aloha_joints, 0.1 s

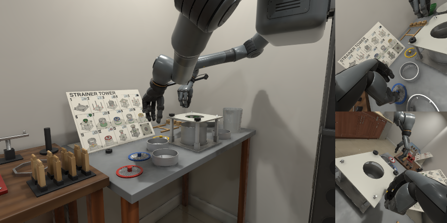R joints 43 52 -59 90 98 -57 -63, 534 -147 185, 0 -1 -100, -5 100 -1, 22, tips 17 29 123, 25 67 124, 6 66 124, -14 43 56. L joints 8 59 -50 117 16 -45 46, 471 196 165, -2 2 -100, -94 35 2, 38, tips 17 -19 124, 26 -74 124, 6 -74 124, -13 -40 66. Torso joints 854. Base. Camera -35 775 312, 60 -79 -15, -80 -61 0
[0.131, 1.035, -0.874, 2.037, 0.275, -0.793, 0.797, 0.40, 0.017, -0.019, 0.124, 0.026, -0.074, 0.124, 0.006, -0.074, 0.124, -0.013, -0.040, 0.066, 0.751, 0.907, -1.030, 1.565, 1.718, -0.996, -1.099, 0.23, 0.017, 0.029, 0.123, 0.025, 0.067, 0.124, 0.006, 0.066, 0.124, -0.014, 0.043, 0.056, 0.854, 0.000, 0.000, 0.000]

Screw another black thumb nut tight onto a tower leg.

[0.130, 1.035, -0.873, 2.039, 0.273, -0.794, 0.798, 0.40, 0.017, -0.019, 0.124, 0.026, -0.074, 0.125, 0.006, -0.073, 0.124, -0.013, -0.041, 0.066, 0.726, 0.939, -1.029, 1.611, 1.711, -0.981, -1.090, 0.07, 0.018, 0.040, 0.120, 0.025, 0.061, 0.123, 0.006, 0.061, 0.123, -0.013, 0.043, 0.056, 0.854, 0.000, 0.000, 0.000]
